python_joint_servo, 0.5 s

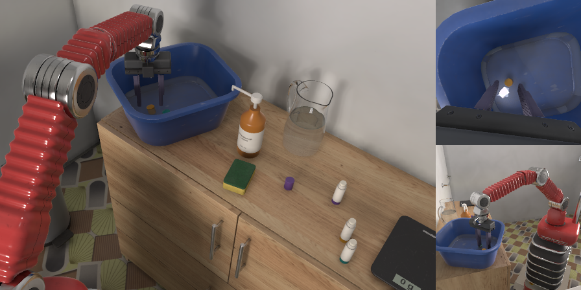R joints 23 46 59 1 74 -23, 680 -276 71, 1 1 -100, 0 -100 -1, 54. Camera -373 -304 931, 70 -13 -71, -12 -99 6
arm.servo_j([0.401, 0.809, 1.036, 0.013, 1.290, -0.403])
arm.gripper.move(0.054)

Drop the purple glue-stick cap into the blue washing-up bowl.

arm.servo_j([0.440, 0.697, 1.020, 0.013, 1.418, -0.440])
